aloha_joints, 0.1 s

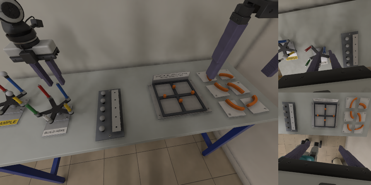R joints -24 130 51 111 131 -93 48, 360 -254 333, 0 0 -100, 0 -100 0, 128. L joints 112 46 -116 81 106 -83 36, 534 316 164, 1 0 -100, 10 -100 0, 36. Torso joints 389. Base. Camera 148 -4 515, 66 -4 -75, -6 -100 0
[1.955, 0.804, -2.016, 1.415, 1.854, -1.449, 0.634, 0.28, -0.426, 2.277, 0.898, 1.933, 2.285, -1.627, 0.843, 1.00, 0.389, 0.000, 0.000, 0.000]

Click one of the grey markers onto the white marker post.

[2.022, 0.802, -1.983, 1.461, 1.884, -1.527, 0.687, 0.33, -0.425, 2.277, 0.898, 1.934, 2.285, -1.627, 0.843, 1.00, 0.389, 0.000, 0.000, 0.000]
